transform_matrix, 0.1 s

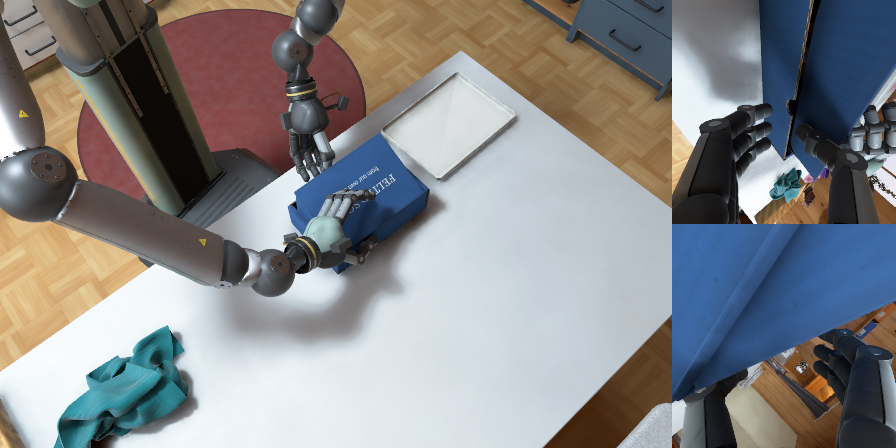R 643 -44 913, 14 90 -41, -60 41 68, 69, tips 0 -45 145, 23 45 147, 0 42 146, -23 43 146. L 502 -3 900, 52 -39 -76, 77 -17 62, 27, tips 0 23 144, 23 -22 147, 0 -22 146, -23 -22 146. Base. Camera 941 -458 1841, -32 36 -88, 79 61 -4
right matrix: -0.783 -0.605 0.142 0.643 -0.152 0.408 0.900 -0.044 -0.603 0.684 -0.411 0.913; gripper: 0.069; thumb: 0.000 -0.045 0.145; index: 0.023 0.045 0.147; middle: 0.000 0.042 0.146; ring: -0.023 0.043 0.146
left matrix: 0.372 0.767 0.523 0.502 0.904 -0.171 -0.392 -0.003 -0.211 0.619 -0.757 0.900; gripper: 0.027; thumb: 0.000 0.023 0.144; index: 0.023 -0.022 0.147; middle: 0.000 -0.022 0.146; ring: -0.023 -0.022 0.146
base: 0.000 0.000 0.000

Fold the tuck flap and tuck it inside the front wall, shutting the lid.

right matrix: -0.726 -0.676 0.127 0.635 -0.207 0.391 0.897 -0.047 -0.656 0.624 -0.424 0.906; gripper: 0.070; thumb: 0.000 -0.044 0.145; index: 0.023 0.041 0.147; middle: 0.000 0.043 0.146
left matrix: 0.373 0.765 0.525 0.499 0.905 -0.174 -0.389 -0.001 -0.206 0.620 -0.757 0.899; gripper: 0.034; thumb: 0.000 0.029 0.146
